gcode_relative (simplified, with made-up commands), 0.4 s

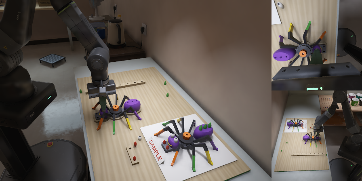R 466 20 884, 0 0 -100, -86 -50 0, 0. Base. Camera 708 -548 1399, -14 81 -57, 98 19 2

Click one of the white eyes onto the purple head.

G91 G1 X-1.0 Y-0.3 Z-10.0 A0.0 B0.0 C0.0 S0.1
